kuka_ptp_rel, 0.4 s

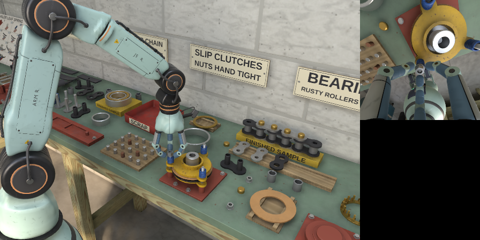R joints 26 3 118 6 49 114, 335 -162 110, 0 0 -100, -80 -59 0, 27, tips 0 -22 147, 19 11 147, -19 10 147. Torso joints 160. Base. Camera -337 -685 707, 71 51 -49, 59 -81 0

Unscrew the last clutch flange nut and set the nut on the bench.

PTP_REL {A1 0.04, A2 0.01, A3 0.00, A4 0.10, A5 0.01, A6 14.65}
GRIP(16.4)
SET_thumb({thumb_x 0.0, thumb_y 5.3, thumb_z 0.0})
SET_index({index_x -4.2, index_y -1.5, index_z 0.7})
SET_middle({middle_x 4.9, middle_y -2.9, middle_z 0.0})
